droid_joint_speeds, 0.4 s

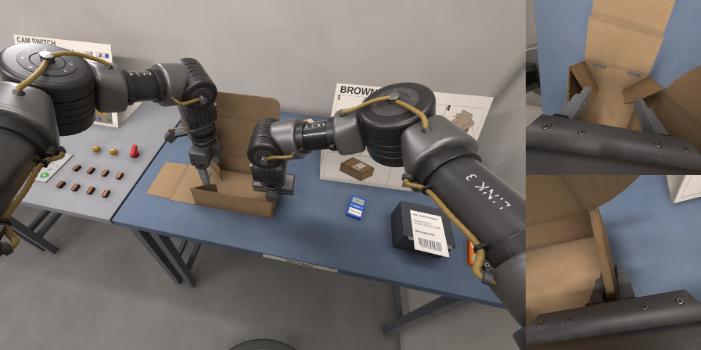R joints 86 -5 -117 75 -67 -18 1, 579 -27 846, 34 -11 -93, -17 -98 6, 16. L joints 93 13 -115 68 -69 12 47, 613 170 908, 0 1 -100, 98 -17 0, 77. Torso joints 774. Base. Head 2 50. Camera 122 2 1467, 65 2 -76, 3 -100 0

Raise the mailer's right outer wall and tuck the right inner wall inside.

[-0.06, 0.01, -0.03, -0.05, 0.09, -0.04, -0.05, 0.86, 0.00, -0.01, -0.01, -0.03, 0.00, 0.02, -0.02, 0.29, -0.002, 0.000, 0.000, 0.000, 0.00, 0.00]
